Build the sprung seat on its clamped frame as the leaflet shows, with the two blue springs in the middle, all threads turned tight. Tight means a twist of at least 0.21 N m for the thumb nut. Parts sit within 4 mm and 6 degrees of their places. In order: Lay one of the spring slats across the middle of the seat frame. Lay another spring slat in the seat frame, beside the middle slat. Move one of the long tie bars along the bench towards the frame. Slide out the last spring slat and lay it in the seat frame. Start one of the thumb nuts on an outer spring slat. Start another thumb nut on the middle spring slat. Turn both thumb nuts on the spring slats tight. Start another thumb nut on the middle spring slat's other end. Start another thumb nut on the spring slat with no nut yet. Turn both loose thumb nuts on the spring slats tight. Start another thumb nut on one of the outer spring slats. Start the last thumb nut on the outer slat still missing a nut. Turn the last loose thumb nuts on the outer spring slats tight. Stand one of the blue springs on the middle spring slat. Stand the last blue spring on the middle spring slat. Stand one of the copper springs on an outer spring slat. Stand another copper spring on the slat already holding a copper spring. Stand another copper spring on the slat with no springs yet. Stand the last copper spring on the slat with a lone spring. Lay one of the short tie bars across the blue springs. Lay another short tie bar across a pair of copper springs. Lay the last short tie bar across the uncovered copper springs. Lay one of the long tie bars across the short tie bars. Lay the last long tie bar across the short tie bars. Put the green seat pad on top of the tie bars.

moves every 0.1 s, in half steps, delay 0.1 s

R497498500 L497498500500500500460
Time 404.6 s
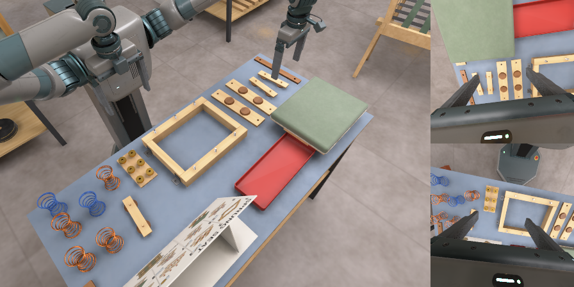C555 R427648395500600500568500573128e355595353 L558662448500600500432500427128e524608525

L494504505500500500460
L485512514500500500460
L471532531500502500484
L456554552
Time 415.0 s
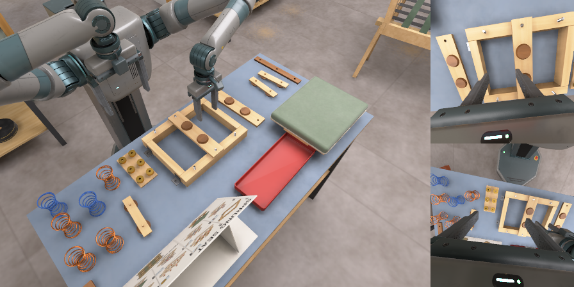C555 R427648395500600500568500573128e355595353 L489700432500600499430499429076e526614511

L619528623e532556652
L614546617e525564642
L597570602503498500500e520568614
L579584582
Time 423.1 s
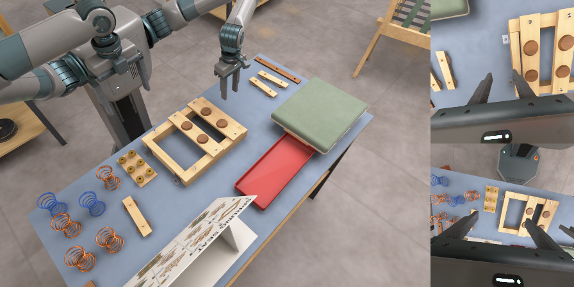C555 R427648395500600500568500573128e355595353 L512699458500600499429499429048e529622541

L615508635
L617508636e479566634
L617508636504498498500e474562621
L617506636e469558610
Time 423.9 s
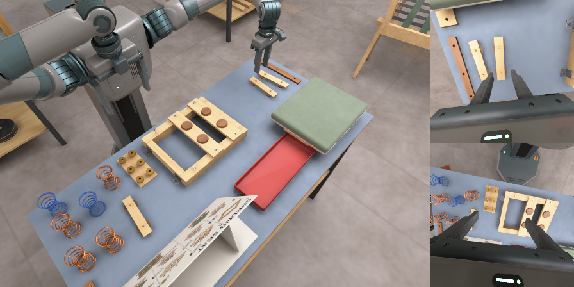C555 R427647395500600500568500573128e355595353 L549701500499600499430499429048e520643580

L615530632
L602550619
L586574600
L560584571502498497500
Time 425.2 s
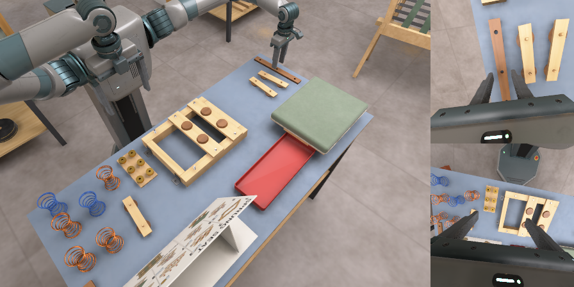C555 R427648395500600500568500573128e355595352 L571720525500600500430500428048e515654590

L497536500
L497536500
L497528500
L497516500
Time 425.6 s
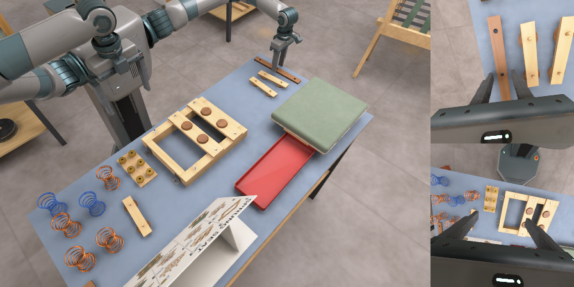C555 R427648395500600500568500573128e355595352 L571725525500600500430500428048e516655590

L497506500500500500469
hold
hold
hold
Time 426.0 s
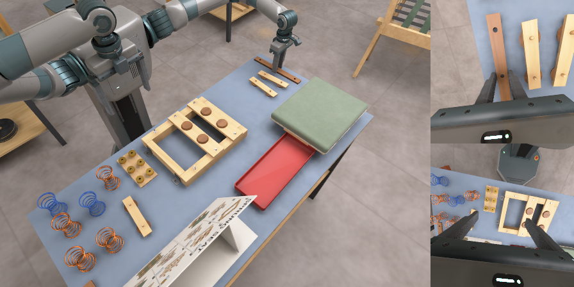C555 R427648395500600500568500573128e355595353 L571727525500600500430500428029e516655590

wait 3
L498484499
L495468497
L490440490
L477416481
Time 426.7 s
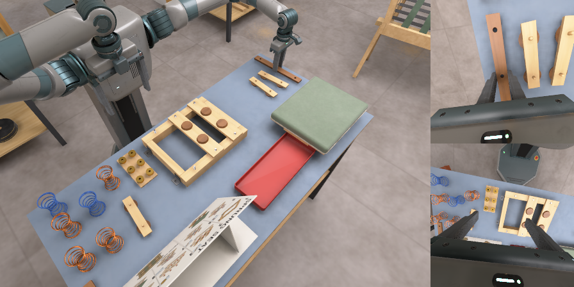C555 R427648395500600500568500573128e355595353 L571724525500600500430500428029e516655590

L452402457
L426402431
L404420408
L388444394
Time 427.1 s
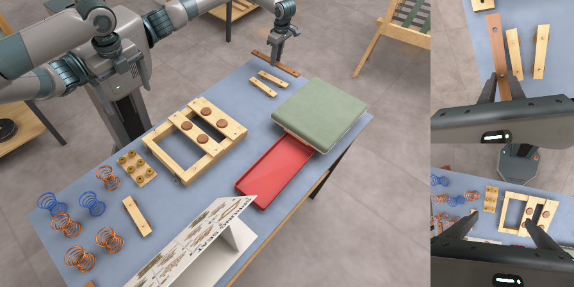C555 R427647395500600500568500573128e355595352 L562709516501600500430501428029e517651588

L383470388e527460451
L380492389e529458445
L387516393e531462439
L394538401e533470433
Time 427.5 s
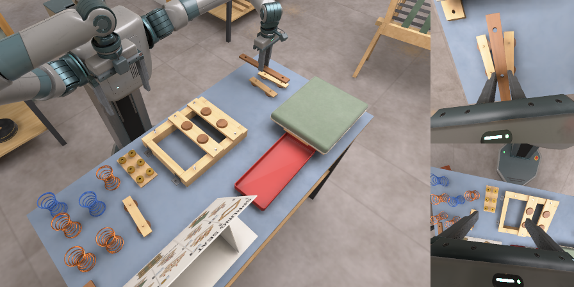C555 R427648395500600500568500573128e355595353 L544706498501600501430501428029e521645580

L408564416
L426580431
L449580454
L470564474
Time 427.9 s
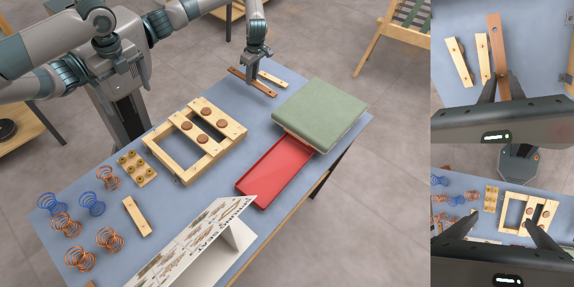C555 R427648395500600500568500573128e355595353 L532717486501600501430501428029e526643570

L485540490
hold
L496506499
hold
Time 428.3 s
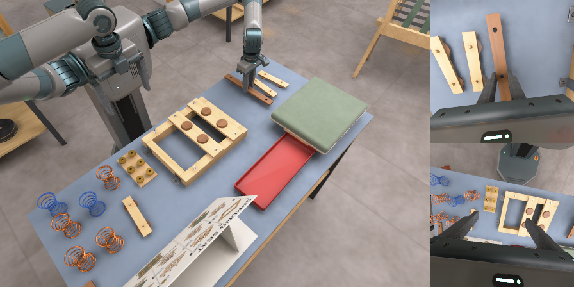C555 R427647395500600500568500573128e355595353 L530722485500600500430500428029e527645569

hold
hold
L497508500
L497518500
L497526500
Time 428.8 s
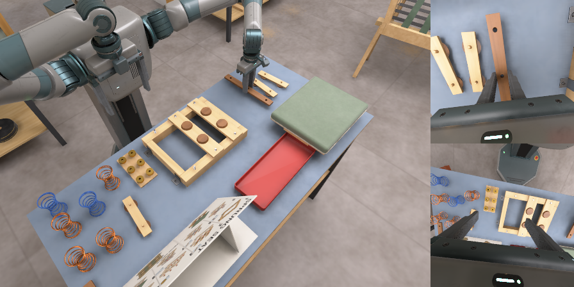C555 R427648395500600500568500573128e355595353 L530724485500600500430500428029e527645569

L497526500
hold
L498508499500500500515
hold
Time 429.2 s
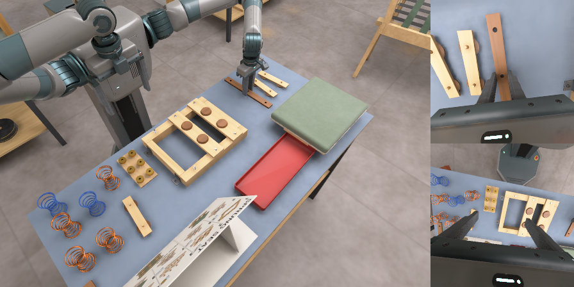C555 R427648395500600500568500573128e355595353 L530727485500600500430500428034e527646569

hold
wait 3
L497496500
L497484500
L502468501498500499500
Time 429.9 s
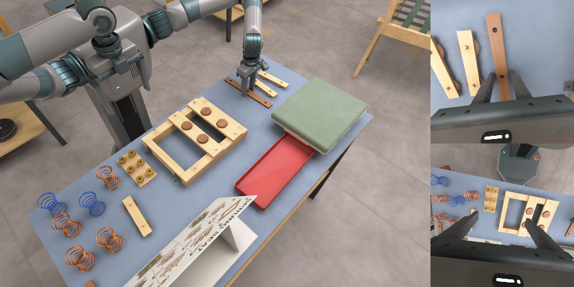C555 R427648395500600500568500573128e355595353 L530727485500600500430500428044e527646569

L512442504495500494500e490480515
L533420506489500488500
L572408512477500477500
L611410517465500466500
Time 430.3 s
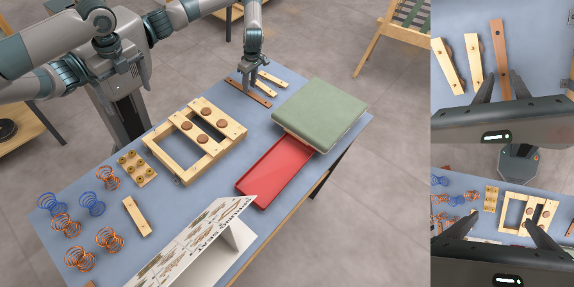C555 R427648395500600500568500573128e355595353 L533719485504600497430500428044e525644574

L646424525456500454500
L669440528451500448532
L681456532447500443500
L685468532444500441500
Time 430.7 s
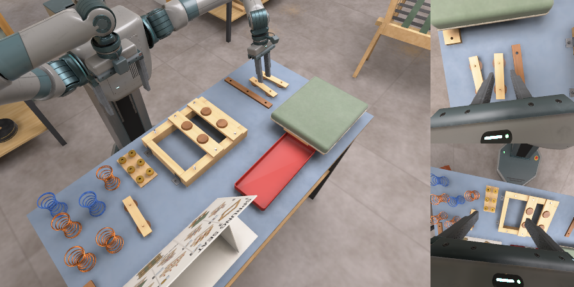C555 R427647395500600500568500573128e355595353 L556707489526593474430499428068e515653590

L682484533445498439500
L674500534447498443500
L647528530455498449500
L616550526463500459500
